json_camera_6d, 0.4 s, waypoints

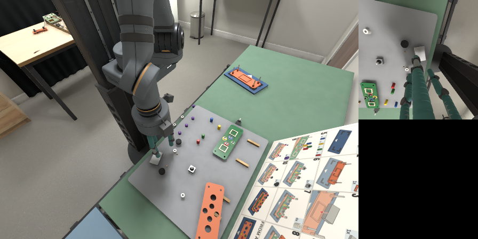R -65 93 581, 6 62 78, -97 22 -10, 57. Base. Camera 572, -5 -62 -78
{"arm": {"position": [-0.065, 0.093, 0.581], "rotation": [0.234, 0.752, -0.616, -0.970, 0.223, -0.097], "gripper": 0.057}, "base": [0.000, 0.000, 0.000]}

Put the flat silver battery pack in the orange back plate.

{"arm": {"position": [-0.093, 0.124, 0.573], "rotation": [0.234, 0.748, -0.621, -0.970, 0.219, -0.101], "gripper": 0.057}, "base": [0.000, 0.001, 0.000]}
